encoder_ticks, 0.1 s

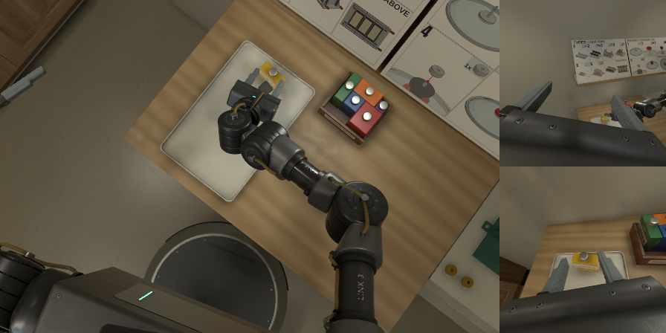R joints 57 -3 -95 69 -11 -75 -72, 634 59 960, 81 -6 -58, -8 -100 0, 54. L joints -19 59 65 139 -53 8 -99, 420 416 1384, 86 -50 -7, -50 -83 -26, 110. Torso joints 905. Camera 285 -33 2123, 12 5 -99, 37 -93 0
2692,2013,967,2834,1927,1191,1227,54,1834,2716,2782,3625,1444,2139,926,110,905

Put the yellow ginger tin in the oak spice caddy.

2692,2011,963,2819,1930,1203,1228,54,1834,2716,2782,3626,1444,2139,927,110,905
